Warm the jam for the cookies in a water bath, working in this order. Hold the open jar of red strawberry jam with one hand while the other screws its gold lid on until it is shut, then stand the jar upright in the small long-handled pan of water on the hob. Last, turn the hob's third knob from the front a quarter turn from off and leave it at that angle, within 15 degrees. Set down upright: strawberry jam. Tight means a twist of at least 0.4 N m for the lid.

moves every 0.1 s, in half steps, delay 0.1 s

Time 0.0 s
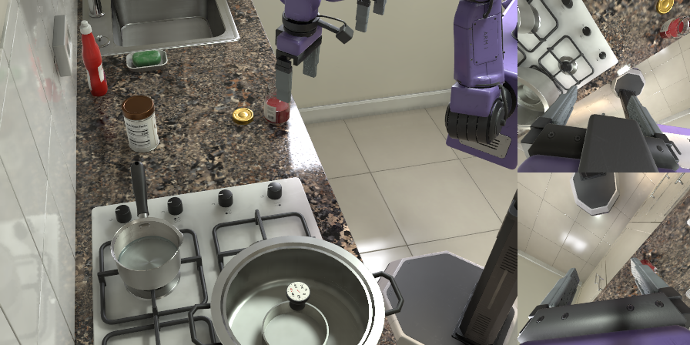C545 R573701591500600500445500416094e643656637 L521685497500600500554500584094e603633513

hold
R498504500500504502500 L499502506
R496508501503510505500 L495506514
R490518500506524515500 L489514531
R482530500508540525500 L480522552
R475544500507556535500 L471530575
R469552501505568544500 L465536591
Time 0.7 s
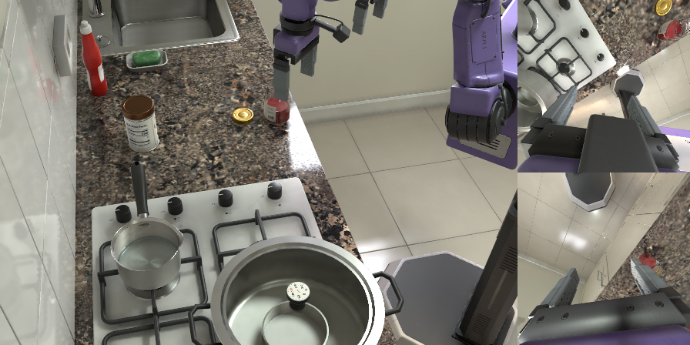C545 R572704591493600503436498423094e643657638 L519687501500600500554500584094e602633515

R465556500496574552500 L463540602
R465556498489574556500 L462544606e467526541
R464556496477572559500 L462544606e465530542
R466554494470568561500 L460544607500502500500e462530536
R466554494459564560500 L460544607e457524519
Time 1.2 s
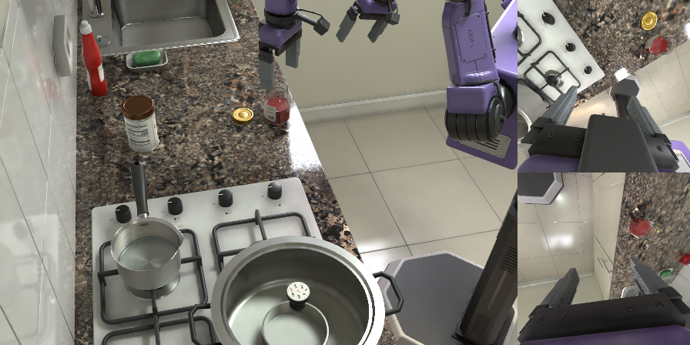C545 R565715591463592513412470464094e644662643 L512695521500600500554500584094e596638522

R468552494453560559500 L460544607
R469552491444556557500 L460544607e451526510
R469550491437550555500e501590545 L460544607e447532511
R469550491430544552500e503606547 L460544607e445540518
R469550491426538549500e507620544 L462546604e445550526
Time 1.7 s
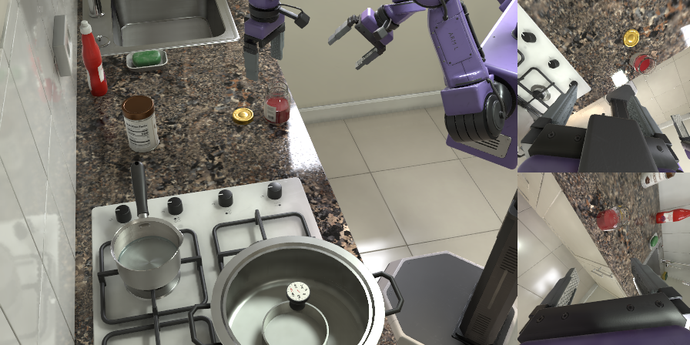C545 R558726589432573508429432517094e645675652 L504704543501600499555501583094e586644526

R469550489421534546500e513630538 L463554602e446560530
R469550489417528541500e520642530 L464562597502502501500e446566532
R464550486415522538500 L466574587
R459550485412518534500 L471586573
R451554483409512531500 L477600555
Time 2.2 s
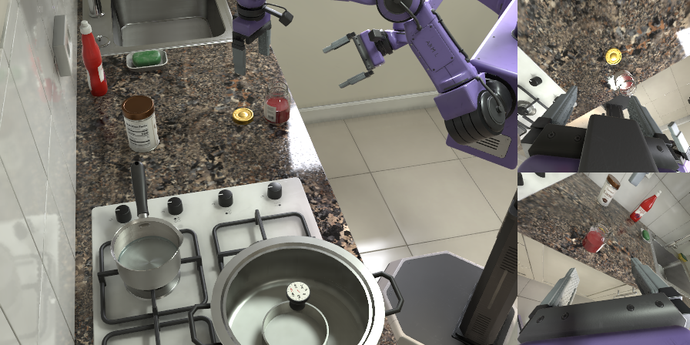C545 R551736587412548493461439569094e647701659 L497716564500600499555500583094e574656532

R441558479408506527500 L484610537
R435560479417502521500 L491608523
R435556479432498515500 L495600512
R444546483451498510500 L498580507
R458534488467498506500 L499558502
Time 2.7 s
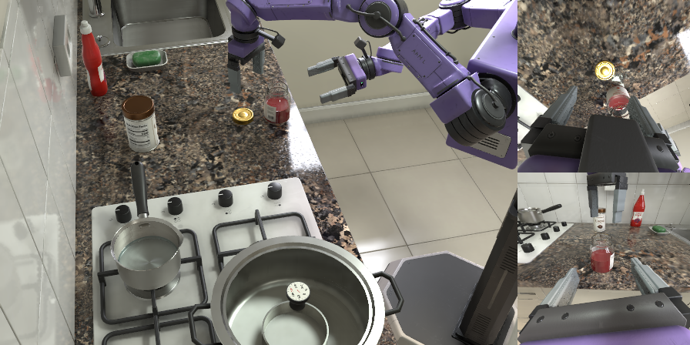C545 R538747583405521476473485595094e651732654 L494737573500600500556500583094e568668537

R471522493480498503500 L499536502
R485512498488500503500 L500518502
R493506498494500501500
hold
hold
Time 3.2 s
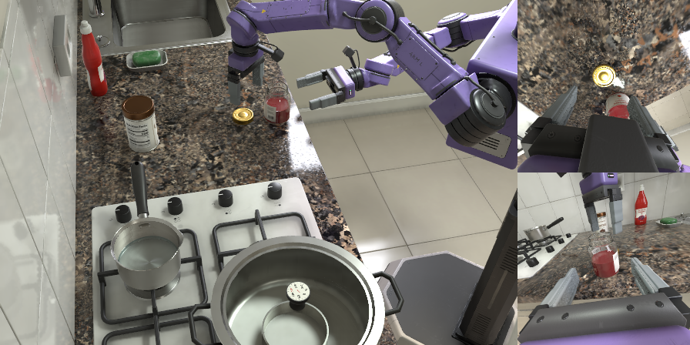C545 R532752581405514472472500596094e651742648 L493745573500600500556500583094e568671538

hold
R491500498 L498510500500500500487
R480502495 L496524501
R460506487 L491548504e488534509
R442510481 L485568506
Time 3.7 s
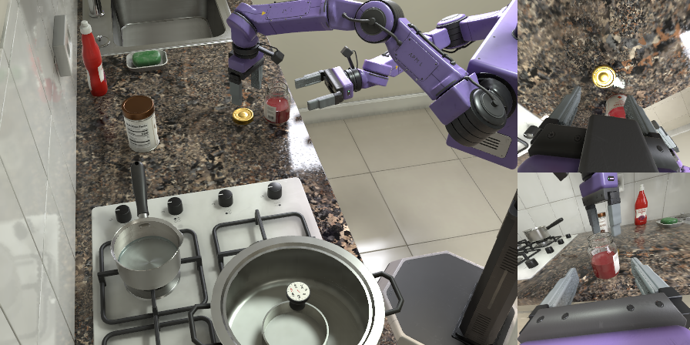C545 R531752581405514472472500596094e650742647 L493748573500600500556500583081e567672539

R428512476 L485580508
R424512476 L489578505
R428510476 L493566504
R437508478 L498552500
R453506485 L500538500
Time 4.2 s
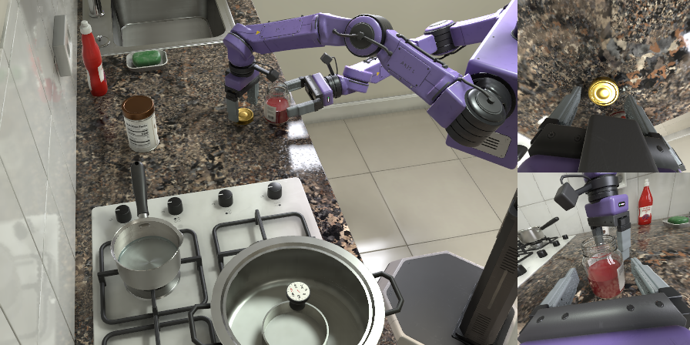C545 R516755576405514472472500596094e640742638 L491763574500600500556500583081e563681540

R467504490 L500524500
R482502494 L500514500
R491500496 L500506500
R496500499
hold
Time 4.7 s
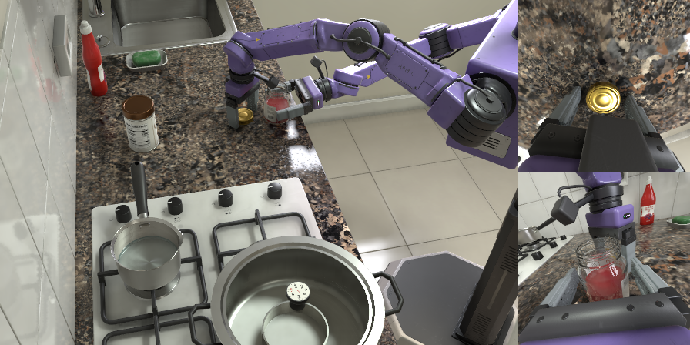C545 R510756574405514472472500596094e634742633 L491767574500600500556500583081e562684540

hold
hold
R500500500500500500464 L500500500500500500465
hold
hold
hold
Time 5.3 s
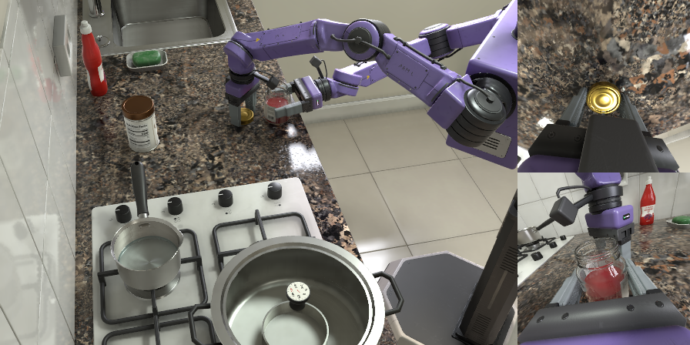C545 R510756574405514472472500596073e634742633 L491767574500600500556500583060e562684540

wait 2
L500490500
L500476500
L500446500500490500500
L500412500500472500500
L504386501500450500500
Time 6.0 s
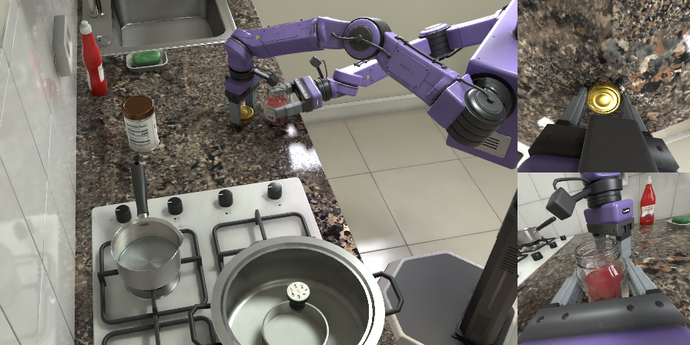C545 R510756574405514472472501596072e634742633 L491764574500600500555500584060e563683540

L509374502500432500500
L517386502500416502500
L525410502501406504500e537440501
L534436504499398506500e540440496
L541458506498396507500e537442491
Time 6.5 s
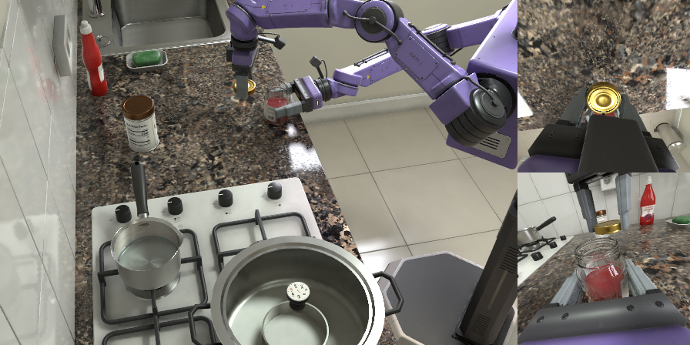C545 R510756574405514472472500596072e634742633 L493741575498600500510500600060e568670539

L547474505496396507500e534446487
L549486506496396507500e530454487
L551492506494394508500e525462486
L553496506494394508500e519468487
L553498506491394506500e513476486
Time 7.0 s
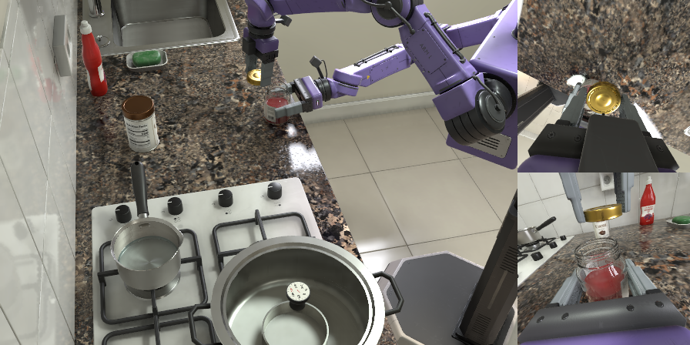C545 R510756574405514472472500596072e634742633 L502735576494600495439500579060e575660537

L555498505491396506500e510482491
L550504504493402504500
L540512504492412502500
L528518503496430499500
L515520502498452499500
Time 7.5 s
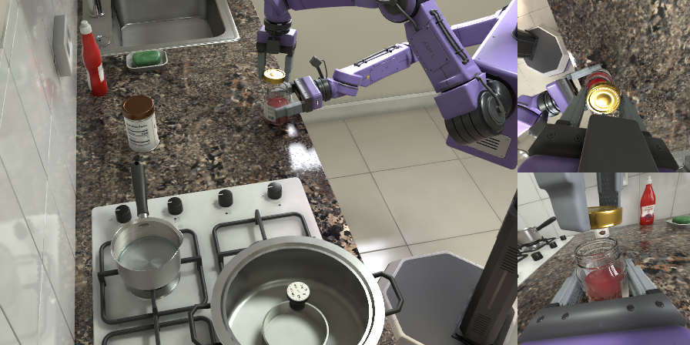C545 R510756574405514472472500596072e634742633 L513735577497599486402500519060e578656536

L506516501498472500500
L502510500
hold
L500502500
hold
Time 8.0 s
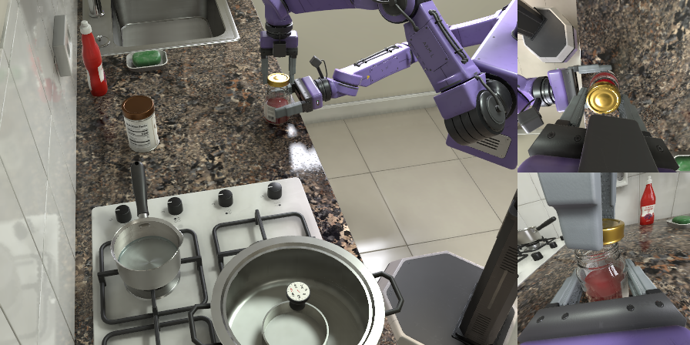C545 R510756574405514472472501596072e634742633 L515738577500599484400500497060e579658538

hold
L500504498
L500508498
L500512498
L500514500
L500512498
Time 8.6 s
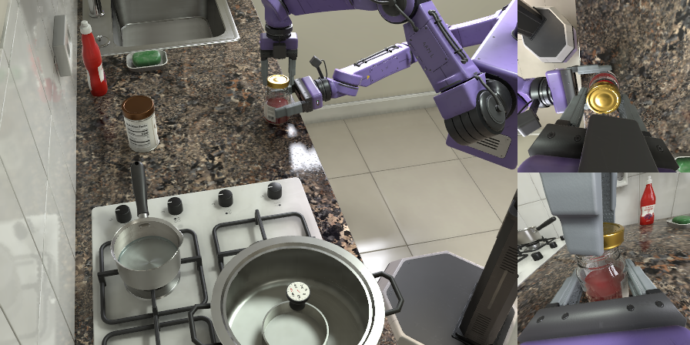C545 R510756574405514472472501596072e634742633 L514740577500599484400500497060e578659539

L500508498
L499504496
L500502492
L501500489504500499500
L500502492513498501500
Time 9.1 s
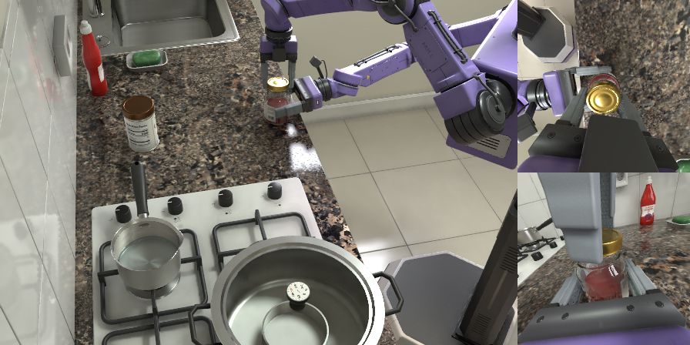C545 R510756574405514472472501596072e634742633 L514741576500599484400500497060e578659539

L501504494519498502500
L500504498525500502500
L500506500523500501500
L500508502516500500500
L500510502
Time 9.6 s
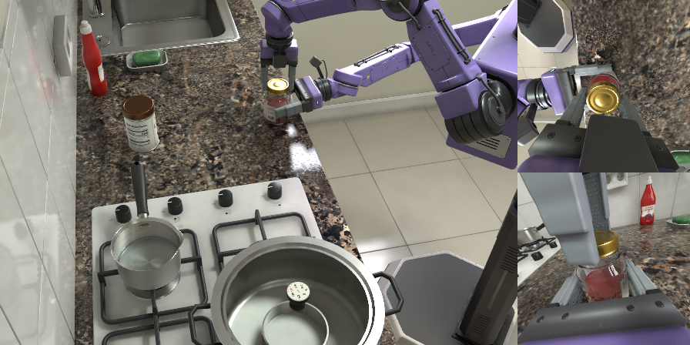C545 R510756574405514472472500596072e634742633 L514742575500600498400500496060e579654534

hold
hold
hold
L500502502500514500500
L502502501500532500500
L502502501500564500500
